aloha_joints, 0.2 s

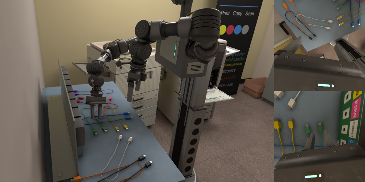R joints 73 -1 -91 56 -56 -4 35, 605 72 94, 11 41 -90, 95 23 22, 32. L joints 130 45 -126 117 -68 19 120, 480 321 349, 7 -6 -100, -62 -78 0, 110. Torso joints 876. Base. Camera 823 1158 789, -36 -83 -43, -93 37 6
[2.270, 0.785, -2.193, 2.046, -1.188, 0.340, 2.096, 1.00, 1.272, -0.012, -1.585, 0.972, -0.975, -0.074, 0.615, 0.29, 0.876, 0.000, 0.000, 0.000]

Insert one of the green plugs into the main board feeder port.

[2.270, 0.783, -2.192, 2.046, -1.188, 0.340, 2.097, 1.00, 1.217, -0.022, -1.601, 0.958, -0.878, -0.138, 0.667, 0.29, 0.876, 0.000, 0.000, 0.000]
